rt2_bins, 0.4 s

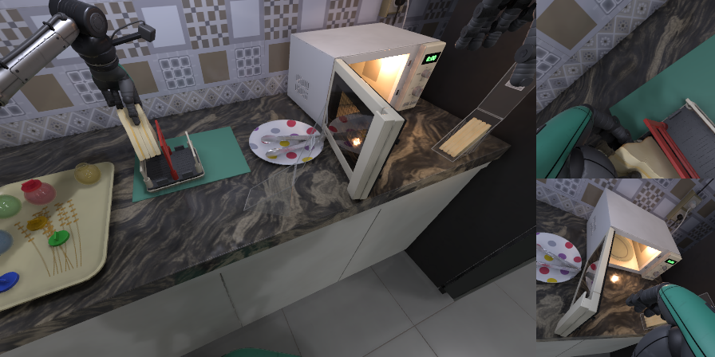R 427 -203 397, 0 0 -100, 100 0 0, 96, tips 15 -12 123, 21 106 124, 4 106 125, -13 107 122, -28 104 102. L 558 422 183, -31 -16 -94, -78 -51 35, 21, tips 15 -29 124, 23 -65 125, 7 -66 125, -10 -42 57, -22 -41 52. Base. Head 8 43. Camera 105 13 485, 69 11 -72, 15 -99 -1

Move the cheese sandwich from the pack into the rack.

0 128 128 128 128 128 128 0 128 128 128 128 128 128 128 128 128 128 128 128 128 128 128 134 126 98 136 133 126 239 128 128 128 128 128 128 128 128 128 128 128 128 128 128 128 128 128 128 128 128
